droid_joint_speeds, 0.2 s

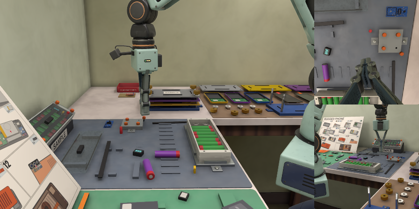R joints -34 24 -14 98 7 59 -39, 484 188 908, -1 0 -100, 83 -56 0, 0. Torso joints 251. Base. Camera -9 705 1146, 62 -72 -30, -76 -65 0

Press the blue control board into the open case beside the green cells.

[0.41, 0.45, 0.33, -0.73, -0.11, 0.27, -1.48, 1.00, 0.000, 0.000, 0.000, 0.00]
